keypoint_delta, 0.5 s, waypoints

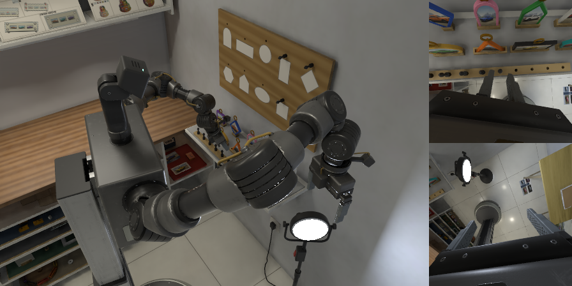R 271 690 589, 0 100 0, 37 0 -93, 110. L 26 1077 1286, 41 89 19, 31 6 -95, 28. Base. Camera 1209, -2 63 77, 100 3 0

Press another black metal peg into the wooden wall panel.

R500500500 L516542512472511479471516479 B500500500
